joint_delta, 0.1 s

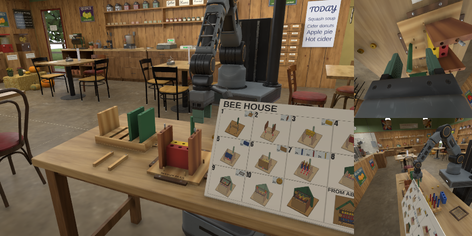R joints -13 34 107 0 39 -85, 493 102 174, 0 0 -100, 99 15 0, 56. Torso joints 578. Base. Camera 1210 562 468, -74 -59 -33, -62 78 -3

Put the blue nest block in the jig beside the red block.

R460453605506446566500 B500500500
